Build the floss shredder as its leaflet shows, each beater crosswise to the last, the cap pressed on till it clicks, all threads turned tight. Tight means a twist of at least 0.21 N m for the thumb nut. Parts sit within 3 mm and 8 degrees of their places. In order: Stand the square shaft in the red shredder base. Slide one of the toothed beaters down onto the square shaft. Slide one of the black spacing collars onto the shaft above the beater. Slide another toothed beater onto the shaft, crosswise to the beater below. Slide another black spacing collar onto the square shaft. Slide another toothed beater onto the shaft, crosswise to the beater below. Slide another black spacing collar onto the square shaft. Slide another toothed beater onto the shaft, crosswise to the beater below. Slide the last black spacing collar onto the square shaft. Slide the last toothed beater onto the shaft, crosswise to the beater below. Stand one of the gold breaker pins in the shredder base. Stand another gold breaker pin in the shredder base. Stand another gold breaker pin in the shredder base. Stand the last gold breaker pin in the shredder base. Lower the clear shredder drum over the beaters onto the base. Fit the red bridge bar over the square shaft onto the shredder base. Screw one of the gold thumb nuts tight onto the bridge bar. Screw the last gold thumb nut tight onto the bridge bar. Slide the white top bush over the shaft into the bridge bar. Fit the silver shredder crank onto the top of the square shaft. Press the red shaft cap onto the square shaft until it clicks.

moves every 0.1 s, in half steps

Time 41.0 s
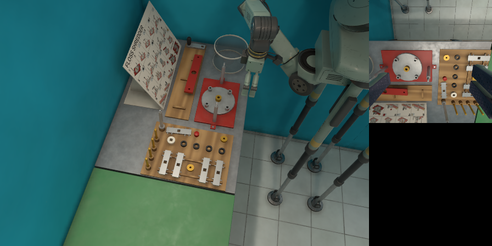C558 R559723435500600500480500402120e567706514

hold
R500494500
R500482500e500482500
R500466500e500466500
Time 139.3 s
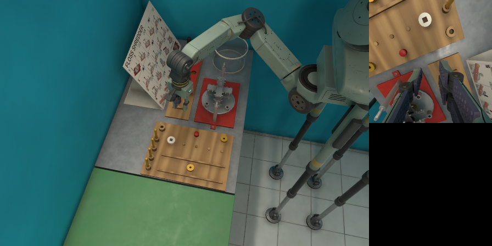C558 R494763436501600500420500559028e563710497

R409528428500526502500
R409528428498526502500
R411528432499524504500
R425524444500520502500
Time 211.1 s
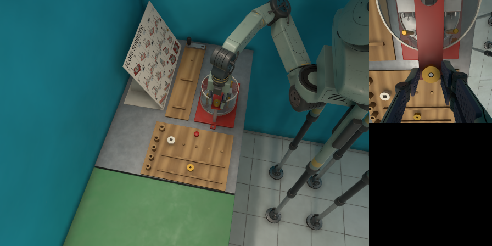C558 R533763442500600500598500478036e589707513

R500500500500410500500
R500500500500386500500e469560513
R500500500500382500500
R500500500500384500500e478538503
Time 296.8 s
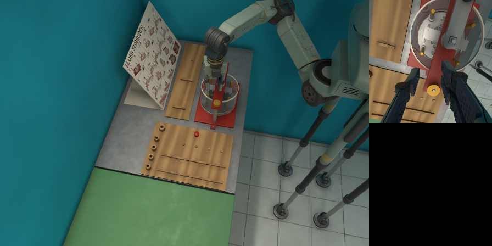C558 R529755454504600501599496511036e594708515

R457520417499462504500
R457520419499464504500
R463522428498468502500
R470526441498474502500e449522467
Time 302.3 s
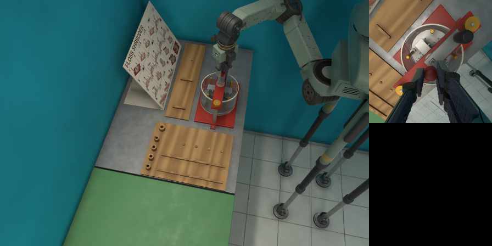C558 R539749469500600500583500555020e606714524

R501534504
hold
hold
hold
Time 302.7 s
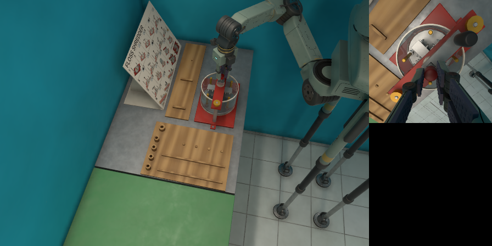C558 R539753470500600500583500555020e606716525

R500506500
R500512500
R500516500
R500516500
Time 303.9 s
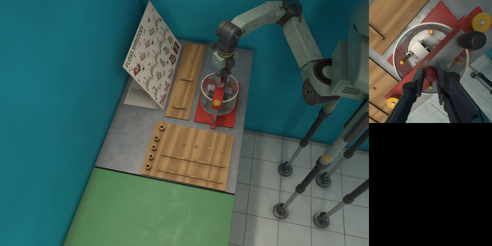C558 R539758469499600500583500555020e607718525

hold
hold
R498520500
hold
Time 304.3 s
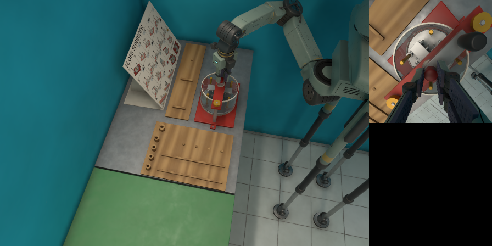C558 R539758469499600500583501555020e607719526

hold
R500514500
R500508502
R500502502
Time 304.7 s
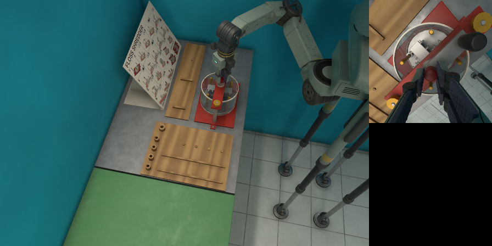C558 R539758469499600500583501555020e607719525

R500498500
R500496500
hold
hold
R500496500500500500510
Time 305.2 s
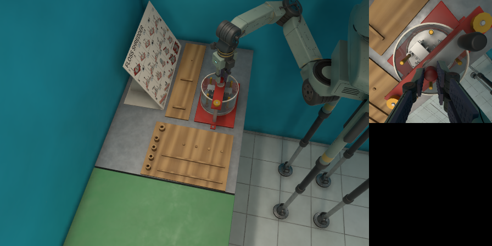C558 R539758469499600500583500555020e607718525

hold
hold
hold
hold
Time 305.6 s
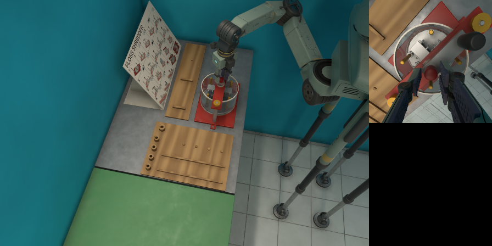C558 R539758469499600500583501555030e607718525

hold
R500484500500500500503e496500499
R500456500
R500430500500500500518
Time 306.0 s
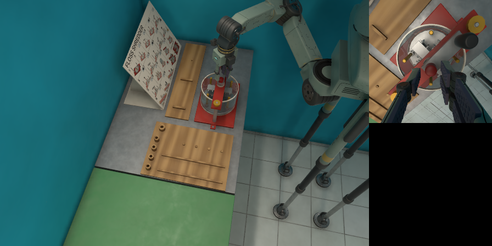C558 R539752470499600500583501555034e606717525

R502416500
R502418500500500500524
R500434500
R500456500
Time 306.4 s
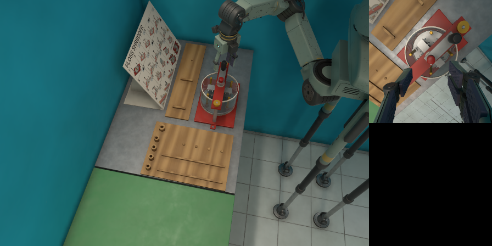C558 R539736469499600500583501555061e606709521

R500482500
hold
hold
hold
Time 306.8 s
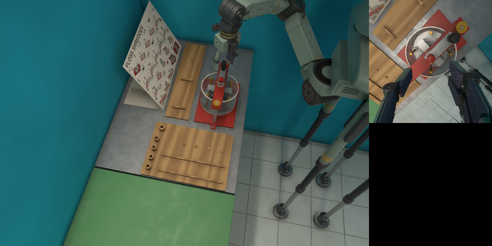C558 R539735469499600500583501555061e606708521

hold
hold
hold
hold
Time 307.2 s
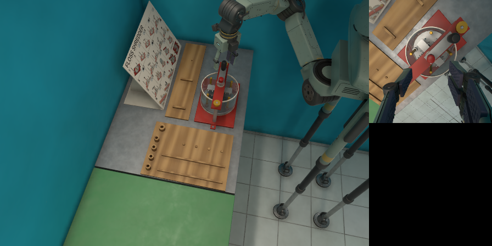C558 R539735469499600500583501555061e606708521

done
